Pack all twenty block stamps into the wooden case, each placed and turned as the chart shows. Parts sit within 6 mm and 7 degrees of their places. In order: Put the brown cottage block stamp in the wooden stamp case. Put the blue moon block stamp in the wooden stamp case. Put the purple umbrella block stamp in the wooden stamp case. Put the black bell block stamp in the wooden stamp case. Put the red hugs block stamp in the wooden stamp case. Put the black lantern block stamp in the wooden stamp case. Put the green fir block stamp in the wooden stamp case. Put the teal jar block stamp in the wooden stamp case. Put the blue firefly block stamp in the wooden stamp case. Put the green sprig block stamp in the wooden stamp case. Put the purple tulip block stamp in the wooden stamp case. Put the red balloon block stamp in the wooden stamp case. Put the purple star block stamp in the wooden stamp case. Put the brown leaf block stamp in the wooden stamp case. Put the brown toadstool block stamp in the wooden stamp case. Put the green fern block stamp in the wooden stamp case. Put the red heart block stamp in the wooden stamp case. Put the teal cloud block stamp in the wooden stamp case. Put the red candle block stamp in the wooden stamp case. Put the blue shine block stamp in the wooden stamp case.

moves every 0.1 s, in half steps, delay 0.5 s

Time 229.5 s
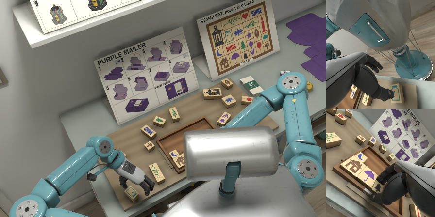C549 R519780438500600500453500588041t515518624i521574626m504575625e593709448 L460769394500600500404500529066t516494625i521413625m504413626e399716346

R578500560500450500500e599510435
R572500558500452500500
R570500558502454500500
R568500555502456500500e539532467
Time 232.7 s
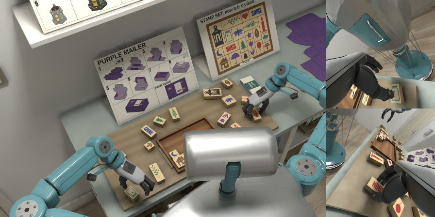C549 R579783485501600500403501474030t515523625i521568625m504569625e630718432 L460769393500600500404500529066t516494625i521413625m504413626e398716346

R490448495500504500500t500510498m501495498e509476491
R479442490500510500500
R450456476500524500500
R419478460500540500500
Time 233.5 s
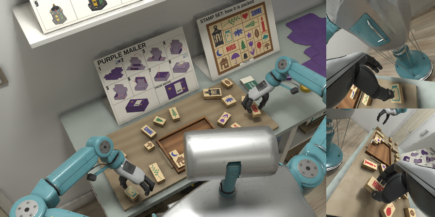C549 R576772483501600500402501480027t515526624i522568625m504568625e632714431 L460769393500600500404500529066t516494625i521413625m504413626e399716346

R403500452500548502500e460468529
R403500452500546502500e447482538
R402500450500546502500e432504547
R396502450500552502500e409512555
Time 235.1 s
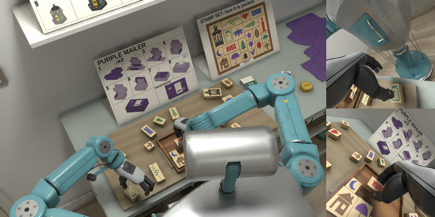C549 R502773447501600500451500587027t515526624i522568625m504568625e583711449 L460769393500600500404500529066t516494625i521413625m504413626e399716346

R492530493
R490522493
R492516497
hold
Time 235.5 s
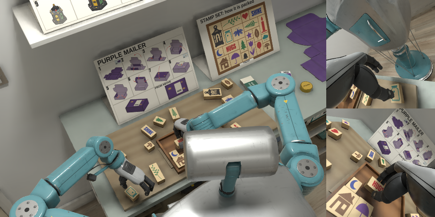C549 R502776448500600500450500587027t515526624i522568625m504568625e583711449 L460769393500600500404500529066t516494625i521413625m504413626e399716346

Rt501510498
hold
hold
R500502500498500500500t501505499i500497499m500498499
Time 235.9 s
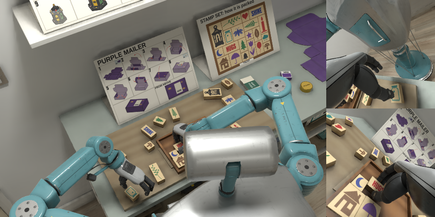C549 R501781447499600500449500586027t515526624i522568625m504568625e581715449 L460769393500600500404500529066t516494625i521413625m504413626e398716346

R500502502498500498500t499500500i500500501m500499500
Rt500499500i500501500m500501500
R500500502494500496500t500499500i500502500m500502500
R497496508471502482500t500498500i500503500m500503500
R495488510450504470500t500497500i500503500m500503500
R496486498464502479500t500492500i500508500m500508500
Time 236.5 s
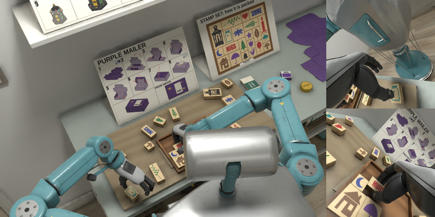C549 R500782447499600500449500586027t515526624i522568625m504568625e581715449 L460769393500600500404500529066t516494625i521413625m504413626e398716346

R505490482490500495500t500489500i500511500m500511500
R514496475e512490501
R516498475e508490499
R512500477
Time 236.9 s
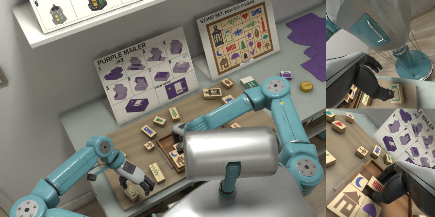C549 R501782447506599491450511586031t515523624i522570625m504570625e580714449 L460769393500600500404500529066t516494625i521413625m504413626e398716346

R510500479i499500500
R507502487
R502500494
R498500502
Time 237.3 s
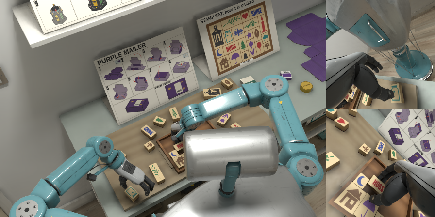C549 R502779444514596476452527584051t515514624i522580626m504580625e578712449 L460769393500600500404500529066t516494625i521413625m504413626e398716346

R495496508502500502500
R495484508512498507500
R499470508521498512500
R508466521523502514500
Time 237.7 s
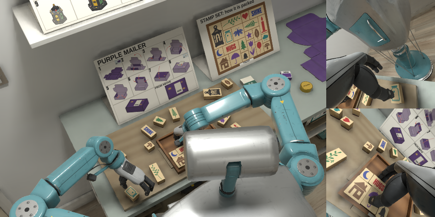C549 R504779440514596476452527584055t515512624i521582625m504582625e579711449 L460769393500600500404500529066t516494625i521413625m504413626e399716346

R519472540523506512500
R533484567521512510500
R542494585517516509500e554498496
R546500600510520505500
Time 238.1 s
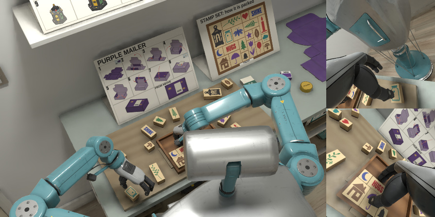C549 R503778441512597479452524584055t515512624i521581625m504582625e580711449 L460769394500600500404500529066t516494625i521413625m504413626e399716346

R548500606504522502500
R548500608500520500500
R548500610500520500500
R548500610500520500500e522500496
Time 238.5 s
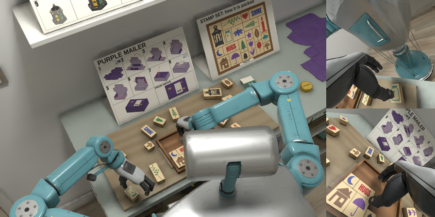C549 R506772450503600496454505589055t515512624i521581625m504582625e587709448 L460769393500600500404500529066t516494625i521413625m504413626e399716346

R550500608502522500500e508500499
R550498610502522500500e502504500
R548502608500520500500e496510502
R544506602502518500500e486510505
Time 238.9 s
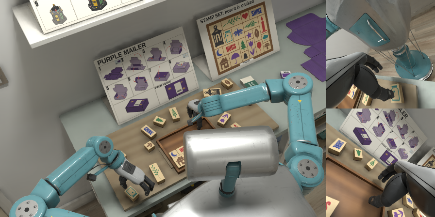C549 R516772472500600500467500595055t515512624i521581625m504582625e597710447 L460769394500600500404500529066t516494625i521413625m504413626e399716346

R541512591502518500500
R532518573502514500500
R522520552502510500500
R510512527
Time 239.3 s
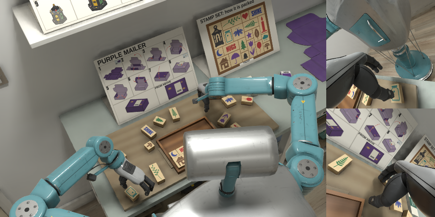C549 R527772495500600499483501598055t515512624i521581625m504582625e600710447 L460769394500600500404500529066t516494625i521413625m504413626e399716346

R503504508
hold
hold
hold
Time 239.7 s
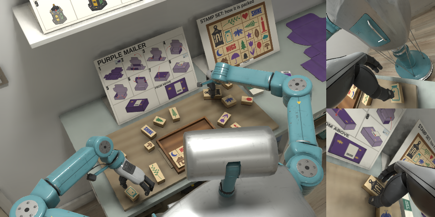C549 R536775514500600499495501600055t515512624i521581625m504582625e596713448 L460769394500600500404500529066t516494625i521413625m504413626e398716346

hold
R498514500
R498526500
R498532500
